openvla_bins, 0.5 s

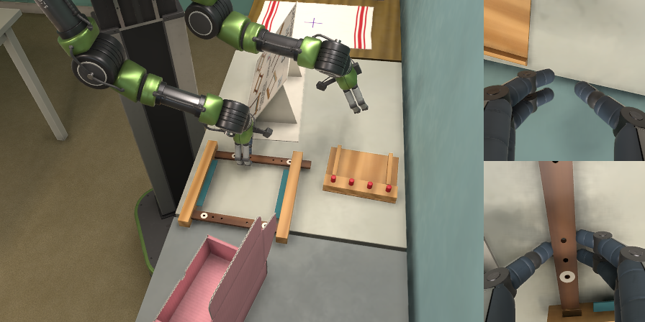R 16 -15 1315, 10 67 74, -23 74 -63, 23, tips 0 -20 146, 12 20 147, -12 20 147. L 343 -169 1268, 51 61 60, 6 -73 69, 21, tips 0 20 145, 12 -19 147, -12 -18 147. Base. Camera 1008, -6 -65 -76

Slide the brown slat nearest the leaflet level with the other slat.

132 127 123 130 121 133 13 128 136 125 128 122 125 128 122 125 128 128 128 128 128 128 44 128 128 128 128 128 128 128 128 128 128 128 128
